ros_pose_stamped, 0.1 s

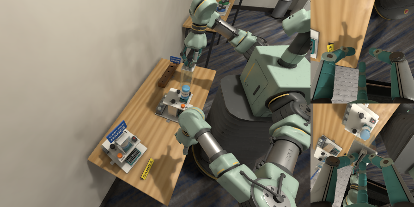R 411 -41 433, 9 13 -99, -93 37 -4, 6, tips 0 -17 146, 7 4 144, -5 4 146. L 423 272 199, 0 0 -100, -92 -39 0, 35, tips 0 26 146, 22 -13 146, -22 -13 146. Base. Camera 494 548 884, 11 -60 -79, -99 -9 -7
right_pose: {position: {x: 0.4108, y: -0.0408, z: 0.4334}, orientation: {x: -0.563, y: 0.823, z: 0.026, w: 0.073}}
right_gripper: {position: 0.0056}
right_thumb: {thumb_x: 0.0000, thumb_y: -0.0173, thumb_z: 0.1464}
right_index: {index_x: 0.0071, index_y: 0.0042, index_z: 0.1442}
right_middle: {middle_x: -0.0053, middle_y: 0.0043, middle_z: 0.1457}
left_pose: {position: {x: 0.4232, y: 0.2722, z: 0.1992}, orientation: {x: 0.835, y: -0.550, z: 0.001, w: 0.000}}
left_gripper: {position: 0.0355}
left_thumb: {thumb_x: 0.0000, thumb_y: 0.0258, thumb_z: 0.1463}
left_index: {index_x: 0.0224, index_y: -0.0130, index_z: 0.1464}
left_middle: {middle_x: -0.0221, middle_y: -0.0128, middle_z: 0.1463}
base: {forward: 0.0000, left: 0.0000, turn_left: 0.000}

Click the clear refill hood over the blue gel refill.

right_pose: {position: {x: 0.4099, y: -0.0410, z: 0.4222}, orientation: {x: -0.566, y: 0.820, z: 0.029, w: 0.076}}
right_gripper: {position: 0.0000}
right_thumb: {thumb_x: 0.0000, thumb_y: 0.0001, thumb_z: 0.1373}
right_index: {index_x: -0.0019, index_y: -0.0068, index_z: 0.1372}
right_middle: {middle_x: 0.0077, middle_y: -0.0117, middle_z: 0.1337}
left_pose: {position: {x: 0.4235, y: 0.2715, z: 0.1993}, orientation: {x: 0.835, y: -0.550, z: 0.001, w: 0.000}}
left_gripper: {position: 0.0363}
left_index: {index_x: 0.0226, index_y: -0.0133, index_z: 0.1465}
left_middle: {middle_x: -0.0223, middle_y: -0.0131, middle_z: 0.1464}
